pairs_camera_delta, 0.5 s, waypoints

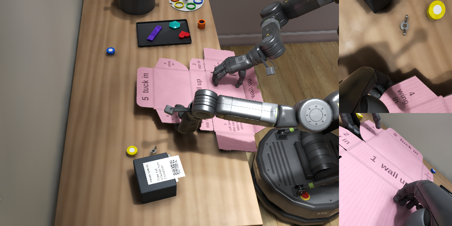R 224 -113 1393, -21 62 76, -98 -10 -18, 72, tips 15 4 125, 21 90 125, 4 90 125, -12 91 122, -28 92 108. L 27 4 1253, -31 -36 88, 2 -93 -37, 32, tips 15 -23 125, 21 -70 126, 4 -70 126, -12 -71 122, -28 -73 109. Base. Camera 1836, 0 -63 -78

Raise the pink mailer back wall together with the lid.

R: position x=-1 y=+10 z=+13 rotation rx=+0.5 ry=+8.7 rz=-7.6 grip=-15 thumb thumb_x=+1 thumb_y=+7 thumb_z=+0 index index_x=+0 index_y=-5 index_z=+0 middle middle_x=+0 middle_y=-2 middle_z=+0 ring ring_x=+0 ring_y=+0 ring_z=+0 little little_x=+0 little_y=+0 little_z=+0 | L: position x=+17 y=-15 z=-16 rotation rx=-4.1 ry=-6.2 rz=+21.6 thumb thumb_x=+0 thumb_y=+0 thumb_z=+0 index index_x=+0 index_y=+0 index_z=+1 middle middle_x=+0 middle_y=+0 middle_z=+0 ring ring_x=+0 ring_y=+0 ring_z=+0 little little_x=+0 little_y=+0 little_z=+0
